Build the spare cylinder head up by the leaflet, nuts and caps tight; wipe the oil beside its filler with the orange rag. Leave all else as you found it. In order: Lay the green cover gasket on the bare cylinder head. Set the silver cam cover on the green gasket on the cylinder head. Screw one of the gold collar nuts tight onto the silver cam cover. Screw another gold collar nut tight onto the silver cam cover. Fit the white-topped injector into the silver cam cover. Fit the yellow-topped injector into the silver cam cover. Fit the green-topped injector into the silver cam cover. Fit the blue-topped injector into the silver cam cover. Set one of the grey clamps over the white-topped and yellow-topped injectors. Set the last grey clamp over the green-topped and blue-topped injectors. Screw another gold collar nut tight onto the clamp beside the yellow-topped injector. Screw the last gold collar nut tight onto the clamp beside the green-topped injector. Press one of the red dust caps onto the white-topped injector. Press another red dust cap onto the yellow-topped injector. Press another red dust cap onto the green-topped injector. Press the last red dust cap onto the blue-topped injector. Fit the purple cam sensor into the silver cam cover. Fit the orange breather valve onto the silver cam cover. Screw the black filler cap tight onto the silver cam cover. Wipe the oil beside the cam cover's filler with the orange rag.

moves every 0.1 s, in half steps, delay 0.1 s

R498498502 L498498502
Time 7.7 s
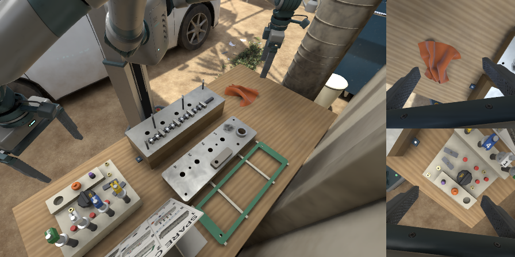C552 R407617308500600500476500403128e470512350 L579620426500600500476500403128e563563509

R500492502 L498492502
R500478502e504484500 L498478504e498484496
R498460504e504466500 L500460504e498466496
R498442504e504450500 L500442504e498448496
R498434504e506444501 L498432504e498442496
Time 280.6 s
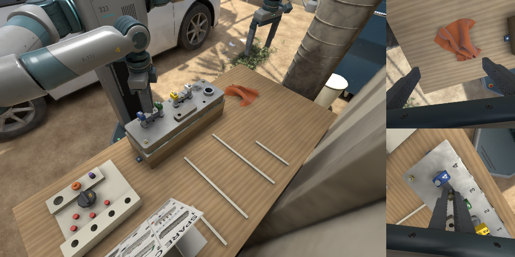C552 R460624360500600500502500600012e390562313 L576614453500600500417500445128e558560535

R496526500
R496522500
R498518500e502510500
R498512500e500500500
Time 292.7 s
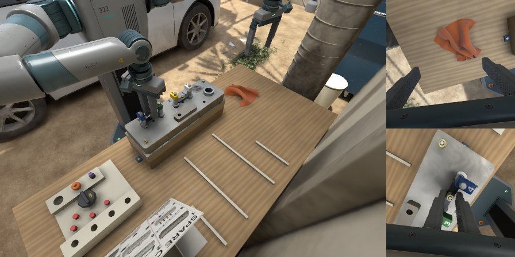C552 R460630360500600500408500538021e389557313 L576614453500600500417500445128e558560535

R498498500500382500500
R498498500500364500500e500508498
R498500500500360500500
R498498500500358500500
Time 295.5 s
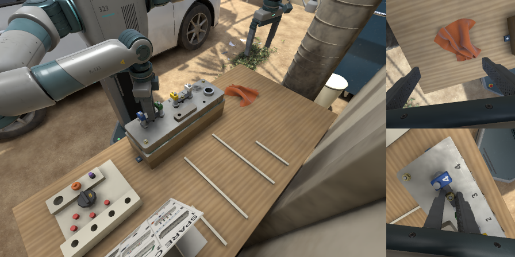C552 R460630360500600500492500600021e390566313 L576614453500600500417500445128e558560535

hold
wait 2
R498498500500504498500
R498498500500536498500e496492500
R498498500500580498500
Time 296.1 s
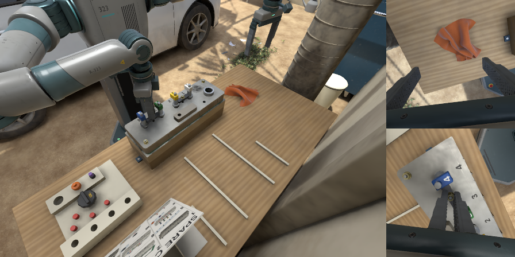C552 R460630360500600500492500600012e390566313 L576614453500600500417500445128e558560535

R498498500500616500500
R498498500500636500500
R498498500500642500500
R498498500500644500500e500494500
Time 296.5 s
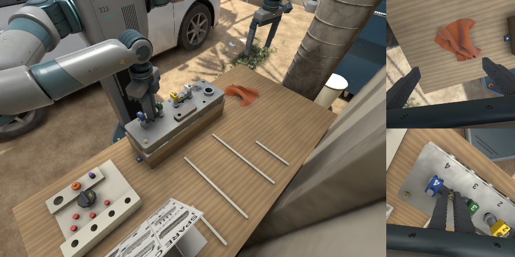C552 R460630360500600500551500586012e390565313 L576614453500600500417500445128e558560535

R498498500500644500500
R498498500500642500500
R498498500498642500500
R498498500498644500500e502492500
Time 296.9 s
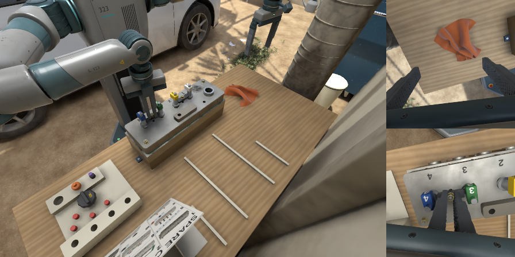C552 R460630360500600500597500523012e390564313 L576614453500600500417500445128e558560535

R498498500498644500500
R496498500500644500500
R496498500500644500500e498492500
R496498500500644500500
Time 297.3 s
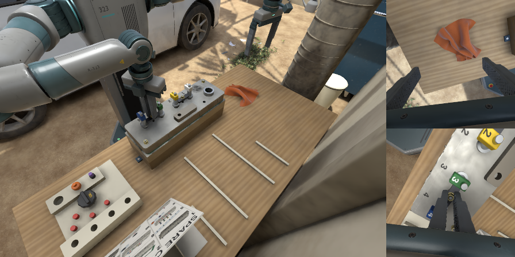C552 R460630360500600500584500446012e390563313 L576614453500600500417500445128e558560535

R496498500500644500500
R496498500500642500500
R496498500500642500500e504490502
R496498500500644500500
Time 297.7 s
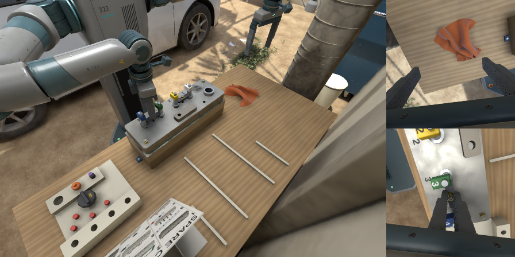C552 R461630360501600500519500402012e389562313 L576614453500600500417500445128e558560535

R496498500500644502500
R496498500500644500500
R496498500500644500500e504490502
R496498500500644500500
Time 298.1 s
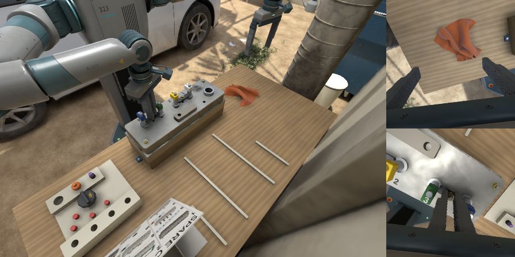C552 R461630360501600500442500418012e389560313 L576614453500600500417500445128e558560535

R496498502500644500500
R496498502500642500500
R496498502500642500500
R496498502500640500500e504488502
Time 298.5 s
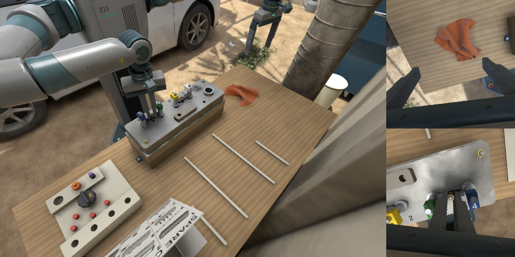C552 R460630360501600500401501485012e389559313 L576614453500600500417500445128e558560535

R496498502500608500500
R498498502500564500500
hold
hold
